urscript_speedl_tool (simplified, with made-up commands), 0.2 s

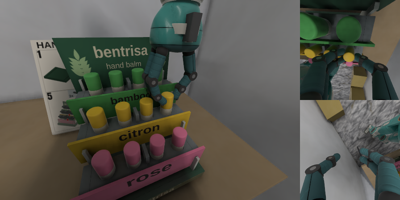R 400 -51 -250, 0 100 0, -99 0 15, 48, tips 0 -33 145, 12 32 146, -12 32 147. L 41 111 191, -3 100 -5, 94 4 34, 20, tips 0 18 145, 12 -19 146, -12 -18 147. Base. Head 44 33. Camera 291, 0 55 84, 100 0 0

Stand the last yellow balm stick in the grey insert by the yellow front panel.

right: speedl(in_tool([0.000, 0.000, 0.000, 0.00, 0.00, 0.00]), a=5)
right: rq_move(158)
right: set_thumb([0.000, 0.000, 0.000])
right: set_index([0.000, 0.000, 0.000])
right: set_middle([0.000, 0.000, 0.000])
left: speedl(in_tool([0.001, -0.001, 0.020, 0.00, 0.00, 0.00]), a=5)
left: rq_move(246)
left: set_thumb([0.000, 0.000, 0.000])
left: set_index([0.000, 0.000, 0.000])
left: set_middle([0.000, 0.000, 0.000])
set_base([0.000, 0.000, 0.00])
set_head([0.00, 0.00])
